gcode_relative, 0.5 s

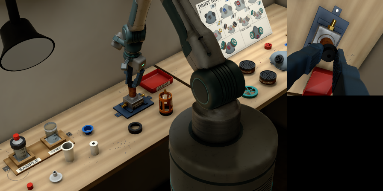R 595 -91 131, 18 3 -98, 97 16 18, 23. Base. Camera -734 884 1279, 63 -49 -60, -65 -76 -6

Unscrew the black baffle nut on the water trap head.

G91 G1 X-7.0 Y7.6 Z0.1 A-0.3 B0.6 C56.2 S11.9
